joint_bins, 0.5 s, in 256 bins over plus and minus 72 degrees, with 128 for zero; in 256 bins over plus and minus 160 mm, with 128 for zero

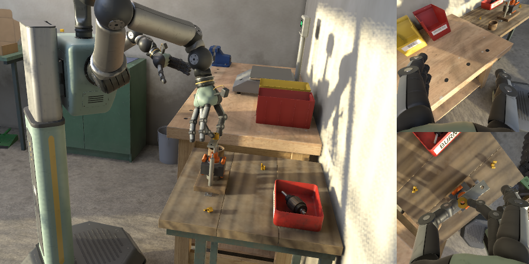R joints 24 135 -23 133 -73 13 -74, 298 -563 179, 8 -37 -93, -98 -21 0, 15, tips 0 -18 144, 23 78 145, 0 15 146, -23 78 145. L joints 50 55 -26 128 -65 8 158, 494 77 205, 29 -83 -48, -95 -19 -25, 126, tips 0 76 145, 23 -74 147, 0 -74 147, -23 -74 147. Torso joints 614. Camera -352 -1507 621, 49 79 -36, 86 -51 5

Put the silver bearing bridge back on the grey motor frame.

131 127 124 130 130 124 121 0 128 128 128 128 128 128 128 128 128 128 128 128 128 128 128 128 128 128 128 255 128 128 128 128 128 128 128 128 128 128 128 128 128
